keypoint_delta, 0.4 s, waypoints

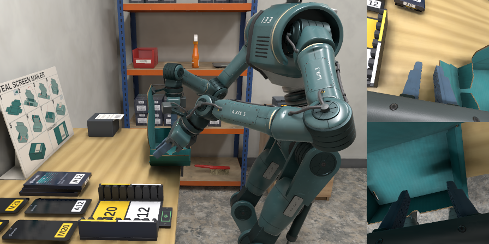R -35 377 1133, 0 100 1, 1 -1 100, 60. L -70 356 843, -67 70 26, 19 -18 96, 20. Base. Camera 1252, 0 30 95, 100 0 0

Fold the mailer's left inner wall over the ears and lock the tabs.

R498551498497500500497500500 L503526501 B500500500
